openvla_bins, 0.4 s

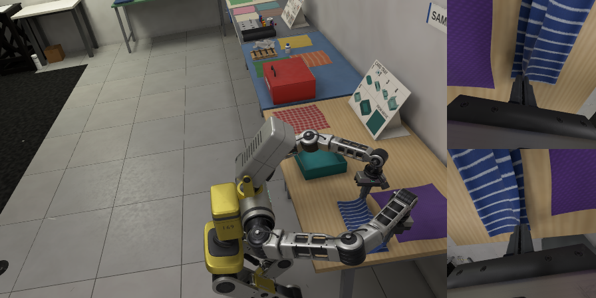R 618 341 1344, -6 80 60, 100 3 6, 2. L 608 202 1533, -6 80 59, -100 -3 -6, 2. Base. Camera 2006, -15 -79 -59

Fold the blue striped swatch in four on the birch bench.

122 124 125 128 128 128 12 122 123 124 128 128 128 0 128 128 128
